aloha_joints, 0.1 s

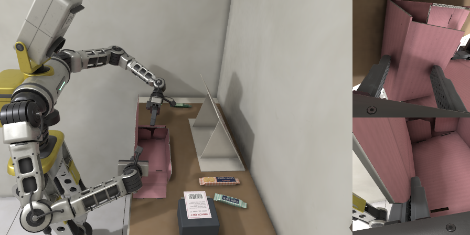R joints 10 39 -19 104 105 -72 109, 380 -107 70, 0 94 -34, 100 -1 -4, 3. L joints 84 47 -104 84 -38 59 9, 455 121 85, -17 -75 -64, 0 -65 76, 56. Torso joints 468. Base. Camera 432 -978 808, 10 85 -52, 99 -9 6
[1.464, 0.824, -1.819, 1.470, -0.669, 1.033, 0.155, 0.51, 0.181, 0.673, -0.324, 1.807, 1.841, -1.254, 1.910, 0.02, 0.468, 0.000, 0.000, 0.000]

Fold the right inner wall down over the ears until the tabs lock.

[1.466, 0.821, -1.823, 1.470, -0.674, 1.033, 0.160, 0.36, 0.183, 0.669, -0.327, 1.800, 1.841, -1.259, 1.902, 0.00, 0.468, 0.000, 0.000, 0.000]
